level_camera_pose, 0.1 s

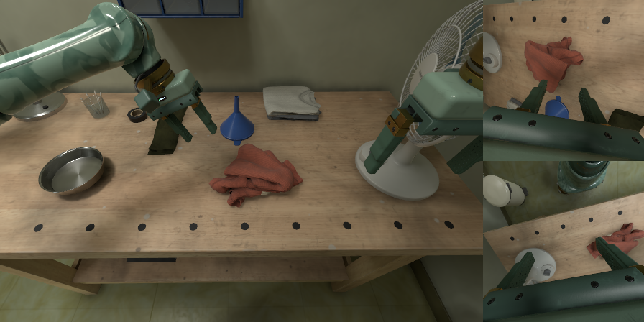R 242 227 186, 0 100 0, -100 0 0, 110. L -93 317 349, 45 89 -6, -89 45 8, 57. Base. Head 0 50. Camera 1358, 0 77 64, 100 0 0
R561557296500600500400500500110 L477579337545589494411545508057 B500500500 E500500

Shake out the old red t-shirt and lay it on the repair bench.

L477586337555583492417556509048
